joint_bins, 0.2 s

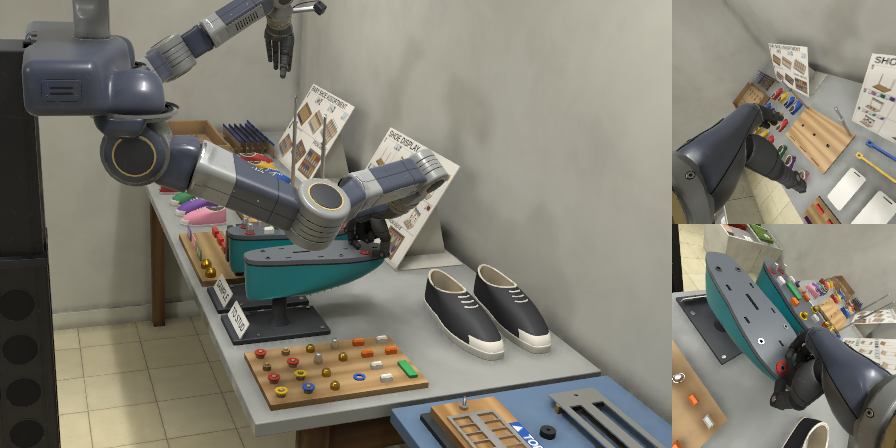R joints 12 72 -65 42 99 -92 -89, 553 -38 149, -2 3 -100, -43 90 4, 21, tips 16 20 107, 17 70 108, 6 43 73, -9 40 64, -21 40 57. L joints 56 100 -57 55 43 -104 53, 540 559 429, -1 0 -100, -34 -94 0, 96, tips 15 12 123, 21 -106 124, 4 -106 125, -13 -107 122, -28 -104 102. Torso joints 645. Base. Camera -42 -1451 753, 33 88 -33, 94 -33 6

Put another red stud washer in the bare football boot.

128 128 128 128 128 128 128 48 129 132 128 128 128 128 128 128 128 128 128 129 128 128 128 128 128 128 128 128 128 128 255 128 128 128 128 128 128 128 128 128 128 128 128 128 128 128 128 128 128 128
